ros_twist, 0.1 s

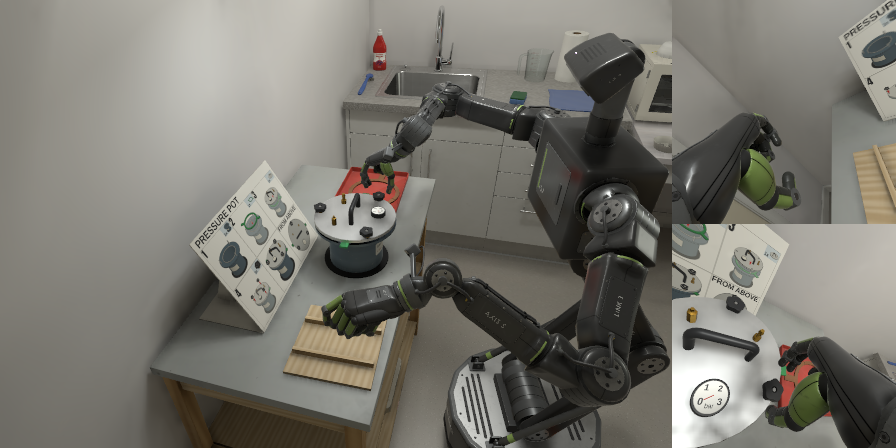R 516 -173 207, 1 0 -100, 82 -57 1, 57, tips 15 11 124, 24 82 125, 7 83 125, -10 40 66, -22 39 59. L 594 384 219, 44 7 -89, -88 -14 -45, 24, tips 17 -20 106, 17 -74 108, 6 -44 74, -10 -40 66, -22 -39 59. Base. Camera 543 979 910, 7 -81 -59, -100 -5 -5

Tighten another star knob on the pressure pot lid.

right_twist: {linear: {x: 0.004, y: 0.019, z: 0.096}, angular: {x: 0.08, y: 0.07, z: 0.87}}
right_gripper: {position: 0.057}
right_thumb: {thumb_x: 0.000, thumb_y: 0.000, thumb_z: 0.000}
right_index: {index_x: 0.000, index_y: 0.000, index_z: 0.000}
right_middle: {middle_x: 0.000, middle_y: 0.000, middle_z: 0.000}
right_ring: {ring_x: 0.000, ring_y: 0.000, ring_z: 0.000}
right_little: {little_x: 0.000, little_y: 0.000, little_z: 0.000}
left_twist: {linear: {x: 0.000, y: 0.000, z: 0.000}, angular: {x: 0.00, y: 0.00, z: 0.00}}
left_gripper: {position: 0.024}
left_thumb: {thumb_x: 0.000, thumb_y: 0.000, thumb_z: 0.000}
left_index: {index_x: 0.000, index_y: 0.000, index_z: 0.000}
left_middle: {middle_x: 0.000, middle_y: 0.000, middle_z: 0.000}
left_ring: {ring_x: 0.000, ring_y: 0.000, ring_z: 0.000}
left_little: {little_x: 0.000, little_y: 0.000, little_z: 0.000}
cmd_vel: {linear: {x: 0.000, y: 0.000}, angular: {z: 0.00}}
